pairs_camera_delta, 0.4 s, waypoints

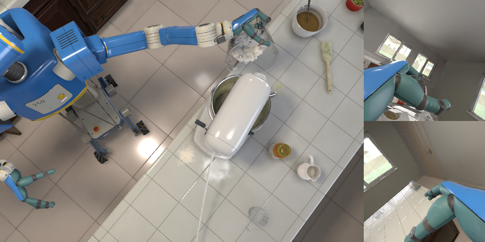R -455 234 878, 92 3 40, -5 100 5, 96, tips 15 -12 123, 21 106 124, 4 106 125. L 304 -304 844, 91 42 3, -42 87 25, 24, tips 38 0 123, 17 -36 63, 7 -42 65. Base. Camera 1229, 0 -16 -99

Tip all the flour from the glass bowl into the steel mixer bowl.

R: position x=-2 y=+1 z=-1 rotation rx=+0.0 ry=+0.2 rz=+0.0 | L: position x=-6 y=+40 z=-15 rotation rx=+9.5 ry=-1.7 rz=+0.6 grip=+2 thumb thumb_x=-12 thumb_y=+1 thumb_z=+1 index index_x=+3 index_y=-5 index_z=-1 middle middle_x=-3 middle_y=+3 middle_z=-1 | base forward=+0 left=+0 turn_left=+0.0
